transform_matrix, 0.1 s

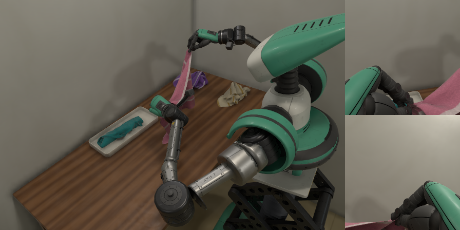R 526 -175 1171, 63 23 -74, 70 24 67, 0, tips 15 45 125, 26 47 125, 6 49 126, -10 43 56, -22 42 51. L 509 75 1015, 32 -62 -72, -93 -5 -37, 0, tips 14 -35 125, 25 -47 125, 7 -47 125, -10 -43 56, -22 -42 51. Base. Camera -70 814 1708, 46 -63 -62, -83 -56 -4
right matrix: -0.333 0.700 0.632 0.526 0.943 0.242 0.229 -0.175 0.007 0.672 -0.741 1.171; gripper: 0.000; thumb: 0.015 0.045 0.125; index: 0.026 0.047 0.125; middle: 0.006 0.049 0.126; ring: -0.010 0.043 0.056; little: -0.022 0.042 0.051
left matrix: -0.195 -0.926 0.324 0.509 -0.784 -0.051 -0.618 0.075 0.589 -0.375 -0.716 1.015; gripper: 0.000; thumb: 0.014 -0.035 0.125; index: 0.025 -0.047 0.125; middle: 0.007 -0.047 0.125; ring: -0.010 -0.043 0.056; little: -0.022 -0.042 0.051
base: 0.000 0.000 0.000

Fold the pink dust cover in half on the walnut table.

right matrix: -0.374 0.681 0.629 0.529 0.927 0.271 0.258 -0.167 0.006 0.680 -0.733 1.186; thumb: 0.019 0.076 0.110; index: 0.019 0.035 0.119; middle: 0.005 0.034 0.117; ring: -0.010 0.042 0.056; little: -0.021 0.041 0.051
left matrix: -0.144 -0.951 0.274 0.508 -0.715 -0.091 -0.693 0.060 0.684 -0.296 -0.667 0.999; thumb: 0.018 -0.067 0.111; index: 0.019 -0.034 0.118; middle: 0.004 -0.034 0.117; little: -0.021 -0.041 0.052
